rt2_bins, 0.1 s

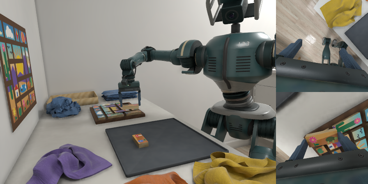R 294 -443 78, 0 1 -100, 69 -72 -1, 86. L 393 283 295, 0 0 -100, 0 -100 0, 110. Base. Camera 1042 314 338, -72 -67 -18, -67 74 -6

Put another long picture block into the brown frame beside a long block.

0 123 123 128 128 128 113 67 128 128 128 128 128 128 0 128 128 128
